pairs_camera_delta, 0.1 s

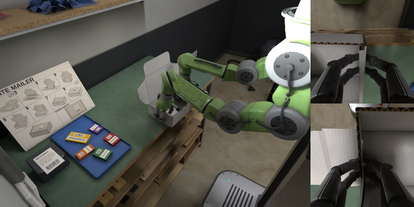R 173 -31 1168, 3 78 62, -62 50 -60, 0, tips 18 -6 146, 18 6 146, -18 7 145, -18 -5 145. L 40 72 1007, -10 71 70, -65 49 -59, 3, tips 18 9 143, 18 -10 144, -18 -10 144, -18 9 143. Base. Camera 727, -4 -78 -62

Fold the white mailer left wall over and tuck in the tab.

R: position x=+3 y=+2 z=+0 rotation rx=-0.2 ry=+0.3 rz=-0.5 thumb thumb_x=+0 thumb_y=-1 thumb_z=+0 index index_x=+0 index_y=+1 index_z=+0 middle middle_x=+0 middle_y=+0 middle_z=+1 ring ring_x=+0 ring_y=+0 ring_z=+1 | L: position x=-2 y=+1 z=-1 rotation rx=-0.2 ry=+0.0 rz=+0.1 grip=-3 thumb thumb_x=+0 thumb_y=-15 thumb_z=-8 index index_x=+0 index_y=+27 index_z=-16 middle middle_x=+0 middle_y=+28 middle_z=-17 ring ring_x=+0 ring_y=-25 ring_z=-15 | base forward=+0 left=+0 turn_left=+0.0
